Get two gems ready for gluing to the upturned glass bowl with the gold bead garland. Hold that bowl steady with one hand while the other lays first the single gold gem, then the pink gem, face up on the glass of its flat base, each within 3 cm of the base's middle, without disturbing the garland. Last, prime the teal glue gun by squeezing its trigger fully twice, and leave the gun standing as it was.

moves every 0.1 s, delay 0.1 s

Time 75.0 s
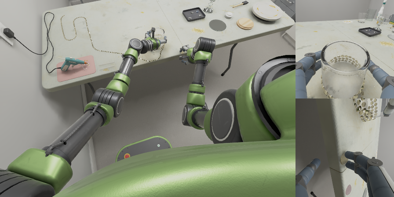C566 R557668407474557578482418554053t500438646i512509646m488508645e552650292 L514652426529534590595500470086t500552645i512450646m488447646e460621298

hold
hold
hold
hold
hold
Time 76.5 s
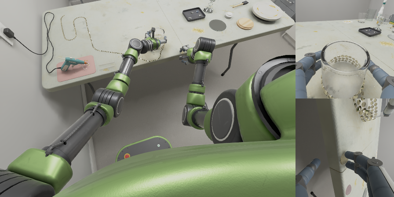C566 R557668407474557578482418554053t500438646i512509646m488508645e552650292 L514652426529534590595500470086t500552645i512450646m488447646e460621298

hold
R501502495501501500500t500502500i500501500m500503501
R502502491502501501500t500505500
R502502491503501501500
R501501494504500501500t500505500i500499500
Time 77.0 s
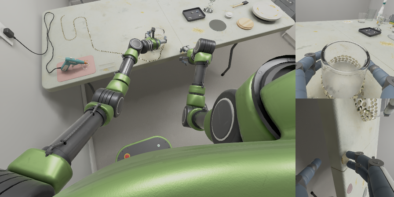C566 R557668405475556579483417553053t500441646i512511647m488511646e552650291 L514652426529534590595500470086t500552645i512450646m488447646e460621298

R500501497504500501500t500505500i500499500
R500500498504500501500t500505500
R500500499504500501500t500505500
R500500499504500501500t500505500
R500501499504500501500t500505500
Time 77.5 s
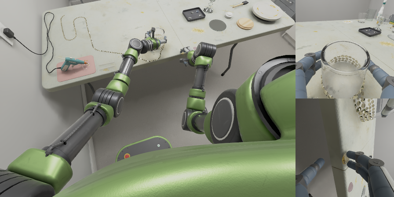C566 R557668404474551582484414548046t500448645i512512647m488511646e552651287 L514652426529534590595500470086t500552645i512450646m488447646e460621298

R500500499504501501500t500505500
Rt500505500
Rt500505500
R499500499t500505500
Rt500505500
